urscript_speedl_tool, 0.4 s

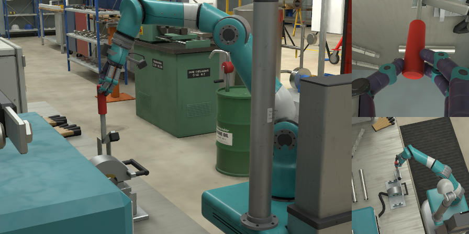R -204 282 1405, -43 90 -8, 40 11 -91, 15, tips 0 -12 119, 10 17 124, -10 16 124. Camera 1433, 0 25 97, 100 1 0

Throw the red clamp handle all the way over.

speedl(in_tool([-0.002, -0.085, 0.036, -0.40, -0.23, 0.45]), a=5)
rq_move(255)
set_thumb([0.000, 0.003, -0.003])
set_index([0.000, 0.002, 0.003])
set_middle([0.000, 0.004, 0.004])
